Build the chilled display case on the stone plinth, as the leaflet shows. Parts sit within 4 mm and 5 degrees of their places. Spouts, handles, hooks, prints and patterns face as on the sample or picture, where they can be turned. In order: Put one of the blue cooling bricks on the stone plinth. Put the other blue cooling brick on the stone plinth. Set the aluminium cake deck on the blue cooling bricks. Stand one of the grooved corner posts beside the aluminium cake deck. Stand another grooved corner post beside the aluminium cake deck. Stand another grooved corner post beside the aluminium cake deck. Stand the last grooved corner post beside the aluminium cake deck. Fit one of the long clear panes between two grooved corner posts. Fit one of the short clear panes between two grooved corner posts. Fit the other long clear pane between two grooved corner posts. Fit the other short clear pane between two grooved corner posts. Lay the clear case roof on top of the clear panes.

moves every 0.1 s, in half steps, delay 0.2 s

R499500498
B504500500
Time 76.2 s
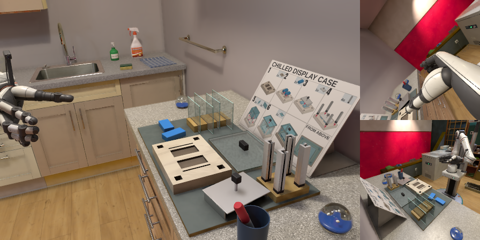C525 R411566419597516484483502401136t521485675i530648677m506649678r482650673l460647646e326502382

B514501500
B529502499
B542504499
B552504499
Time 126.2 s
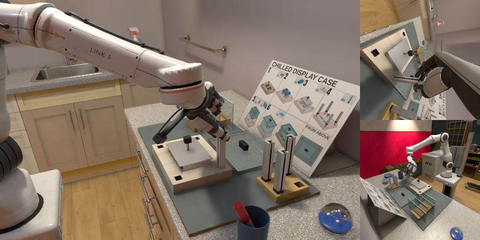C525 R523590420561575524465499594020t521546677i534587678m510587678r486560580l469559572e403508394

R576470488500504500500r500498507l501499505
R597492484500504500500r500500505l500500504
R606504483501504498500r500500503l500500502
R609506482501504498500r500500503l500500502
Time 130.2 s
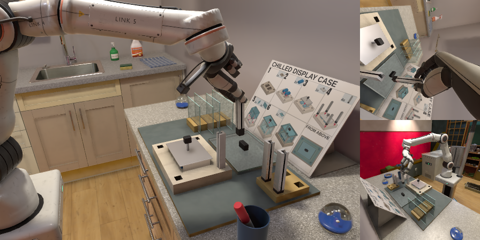C525 R536571440564574521468501595013t521549676i534582678m509583677r486559581l469559573e409510399

R415482571502496501500
R418494568
R430524558
R443554548501498502500
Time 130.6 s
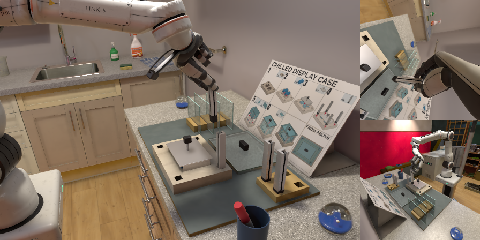C525 R518567456563574522466500594013t521549676i534582678m509583677r486561579l469559572e392504402

R465574529
R484572511501498502500
R494558502
R498538499
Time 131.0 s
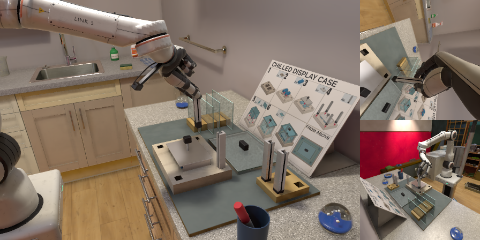C525 R508579465563574522466500594013t521549676i534582678m509583677r486561579l469559572e383503403

R499516498
hold
R499498498
hold
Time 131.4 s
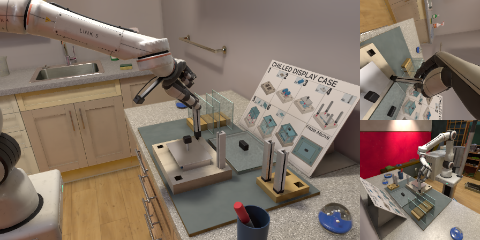C525 R508586465563575523465500594013t521549676i534582678m509583677r486561579l469559572e385503403

hold
hold
hold
R499498496
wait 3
R498500501
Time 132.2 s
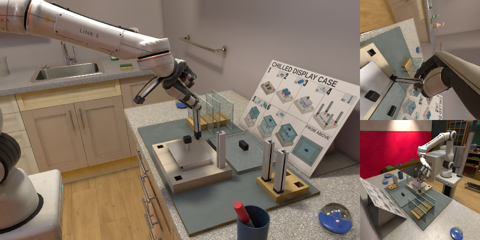C525 R508586465562575523465500594013t521549676i534582678m509583677r486561579l469559572e386503403

R497502503501504504500
R497504503502506506500
R496506501
R498508499
R498510499
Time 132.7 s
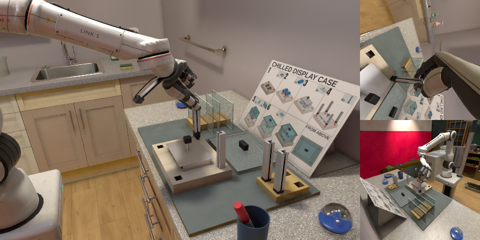C525 R507587465561576522467499594013t521549676i534582678m509583677r486561579l469559572e386503403

R499508498
R500508500
R499508498
R498508499
